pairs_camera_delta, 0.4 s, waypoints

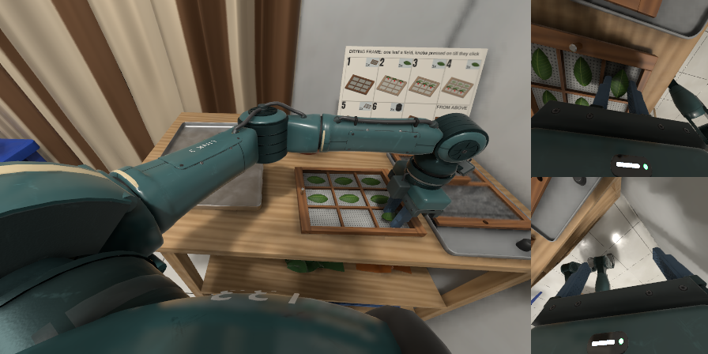R 511 159 234, 0 72 70, 85 37 -38, 110. L 294 89 459, 0 72 69, -3 69 -72, 29. Base. Head 32 44. Camera 406, 0 -72 -70

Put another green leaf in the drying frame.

R: position x=+1 y=+0 z=+0 | L: position x=+0 y=+1 z=+2 rotation rx=+0.3 ry=-0.4 rz=-0.3 grip=+15 | base forward=+0 left=+0 turn_left=+0.0 | head pan=-0.2 tilt=+0.0
